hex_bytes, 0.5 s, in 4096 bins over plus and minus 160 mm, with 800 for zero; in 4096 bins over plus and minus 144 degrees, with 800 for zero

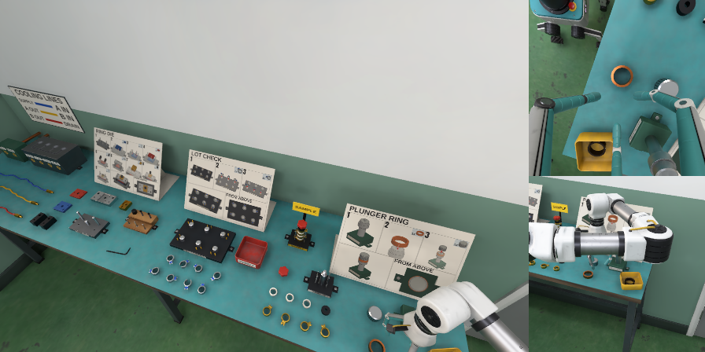R 408 930 219, 1 100 -1, 46 0 89, 64, tips 0 -38 199, 34 19 199, -33 19 199. Base. Camera 1012, 0 69 72, 100 1 0

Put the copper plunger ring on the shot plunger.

8F57D4919800800800A18800800800800800800800800800800800800
